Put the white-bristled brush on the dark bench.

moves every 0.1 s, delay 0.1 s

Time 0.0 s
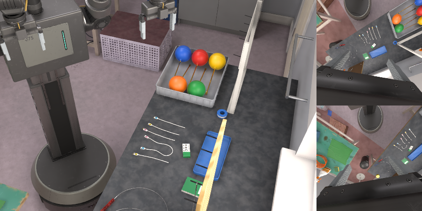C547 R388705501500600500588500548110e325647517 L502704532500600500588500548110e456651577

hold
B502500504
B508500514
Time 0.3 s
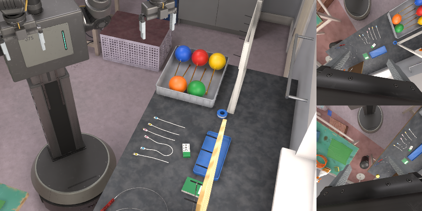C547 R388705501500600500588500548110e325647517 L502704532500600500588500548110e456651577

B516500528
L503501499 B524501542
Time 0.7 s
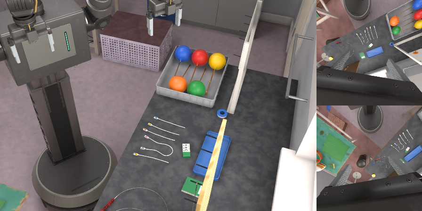C547 R399705497501600500583500556110e334647508 L510704539500600500583500556110e460651578

B542502569
B544503575
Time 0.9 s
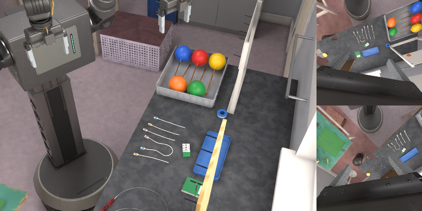C547 R414705493500600500577500563110e346647499 L520704545500600500577500563110e466651580

L500500502 B545503579
B543503575
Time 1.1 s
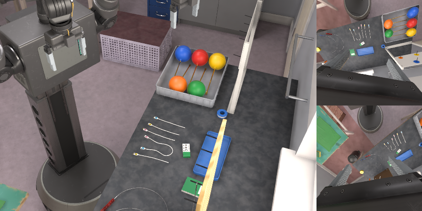C547 R430705491500600500570500572110e362647490 L530704555500600500570500572110e472651583

B541503570
L500500501 B537502564
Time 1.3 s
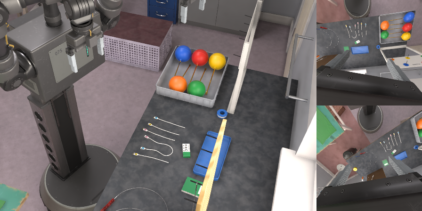C547 R447705491500600500561500579110e378647482 L538704566500600500561500579110e477651587

B532502554
L498499500 B525501543
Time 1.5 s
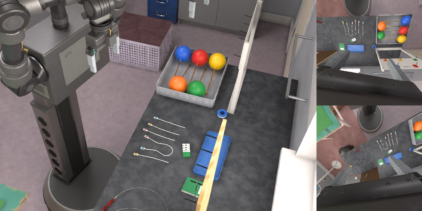C547 R460705492500600500554500584110e394647477 L545705575500600500554500584110e481651591

B518501530
R495499500 L496498499 B510501515
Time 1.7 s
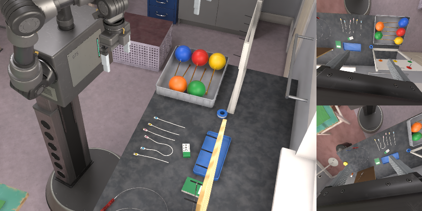C547 R469705493500600500549500587110e405647474 L548705581500600500549500587110e485651594

L496498498
hold
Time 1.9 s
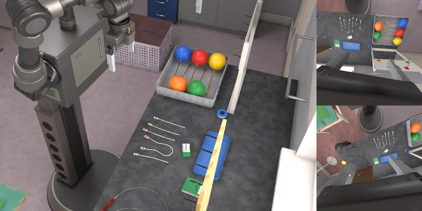C547 R471705494500600500547500588110e409647473 L549705582500600500547500588110e486651595

hold
hold
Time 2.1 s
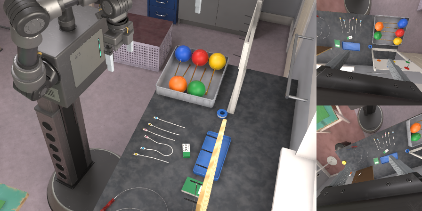C547 R470705493500600500548500588110e409647472 L548704582500600500548500588110e486651595

hold
R503501498500500499460 B500500500
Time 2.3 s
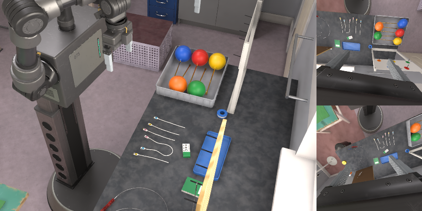C547 R469705493500600500548500588110e409647472 L548704582500600500548500588110e486651595

R504502488498500496460e493501491
R506504476496500492460e488502483
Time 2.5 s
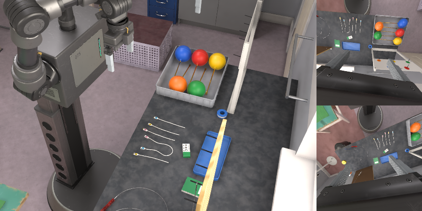C547 R471705493501600500548500588110e409647472 L549705582500600500548500588110e486651595

R509507462494499487500e484506471
R513510453493499483460e481510462
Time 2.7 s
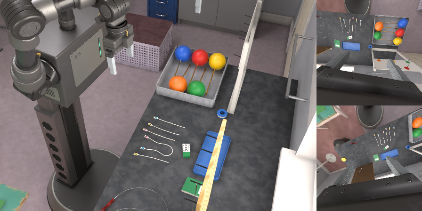C547 R472707487508600496547500588089e406648469 L548704582500600500548500588110e486651595

R516512449492499482460
R517513449492499482466
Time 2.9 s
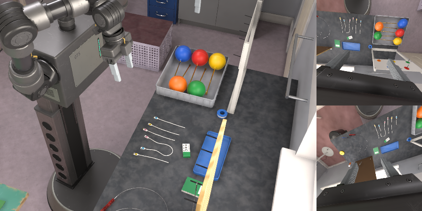C547 R475709477520598491547498588060e403650461 L548704582500600500548500588110e486651595

R517514449491498482500
R516514449491498482500
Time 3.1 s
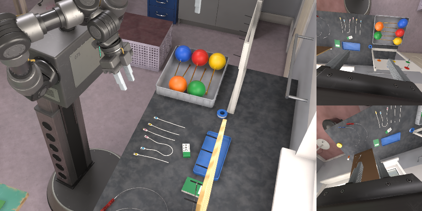C547 R478712466532594486546498589033e399653453 L548704582500600500548500588110e486651595

R516516448491499482500
R516517448492499482500
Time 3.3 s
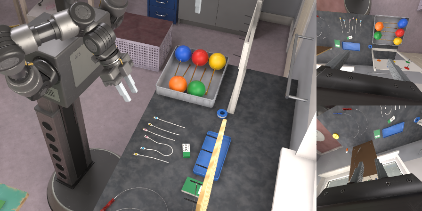C547 R482715456543588481544498590033e396657445 L548704582500600500548500588110e486651595

R516518447491498481500e489538454
R517519448491498481500e490543454
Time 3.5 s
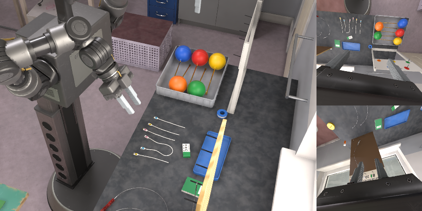C547 R485718446554581477543497590033e393662437 L548704582500600500548500588110e486651595

R518519449491498482500
R518520450491499482500
